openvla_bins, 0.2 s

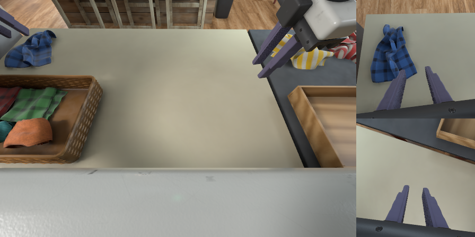R 209 -130 353, 0 31 95, 17 94 -30, 30. L -493 -264 427, 0 6 100, 99 -12 1, 44. Base. Head 0 60. Camera 1146, 0 -50 -87

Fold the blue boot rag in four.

128 128 128 128 128 128 60 127 127 129 131 129 135 87 128 128 128 128 128
